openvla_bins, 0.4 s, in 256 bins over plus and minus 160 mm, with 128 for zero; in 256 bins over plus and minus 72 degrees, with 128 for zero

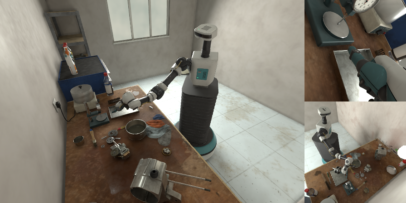R -249 93 1191, 11 72 69, -88 -26 41, 0, tips 66 95 80, 23 47 58, 5 46 56, -12 46 59, -25 46 80. Camera 786, -4 -83 -56

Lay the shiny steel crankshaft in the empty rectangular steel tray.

108 138 152 128 128 128 0 128 128 128 128 128 128 128 128 128 128 128 128 128 128 128
